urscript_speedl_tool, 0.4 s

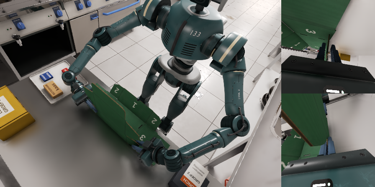R -126 741 438, 71 34 -61, -66 4 -75, 2. L 79 754 271, -57 66 48, -64 0 -77, 18. Base. Camera 806, 10 79 60, 99 -13 0

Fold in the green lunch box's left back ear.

speedl(in_tool([0.000, 0.000, 0.000, 0.00, 0.00, 0.00]), a=5) # right
rq_move(255) # right
speedl(in_tool([-0.015, -0.117, 0.025, -0.04, 0.18, 0.04]), a=5) # left
rq_move(168) # left
set_base([0.000, 0.000, 0.000])
